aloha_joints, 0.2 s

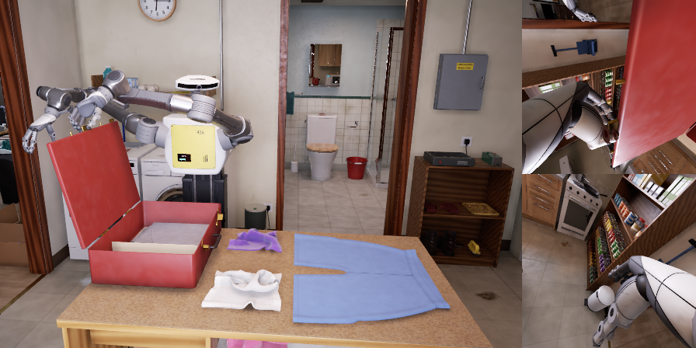R joints 80 135 -74 110 -83 63 -152, 378 -598 354, 0 0 -100, 87 -50 0, 104, tips 9 -10 133, 25 112 135, 7 113 135, -11 113 131. L joints 114 11 -64 84 62 -75 -13, 611 -280 487, 82 16 -55, 0 96 27, 19, tips 15 -32 134, 25 -67 135, 6 -67 135, -11 -67 131. Torso joints 686. Base. Camera 2043 487 729, -96 -8 -27, -9 100 1
[1.992, 0.200, -1.117, 1.461, 1.083, -1.301, -0.229, 0.18, 0.015, -0.032, 0.134, 0.025, -0.067, 0.135, 0.006, -0.067, 0.135, -0.011, -0.067, 0.131, 1.390, 2.359, -1.298, 1.923, -1.442, 1.094, -2.654, 1.00, 0.009, -0.010, 0.133, 0.025, 0.112, 0.135, 0.007, 0.113, 0.135, -0.011, 0.113, 0.131, 0.686, 0.000, 0.000, 0.000]

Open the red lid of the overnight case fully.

[1.993, 0.195, -1.117, 1.456, 1.083, -1.298, -0.230, 0.02, 0.017, -0.044, 0.132, 0.025, -0.067, 0.135, 0.006, -0.067, 0.135, -0.011, -0.068, 0.131, 1.390, 2.359, -1.300, 1.921, -1.441, 1.093, -2.656, 1.00, 0.009, -0.010, 0.133, 0.025, 0.112, 0.135, 0.007, 0.113, 0.135, -0.011, 0.113, 0.131, 0.686, 0.000, 0.000, 0.000]
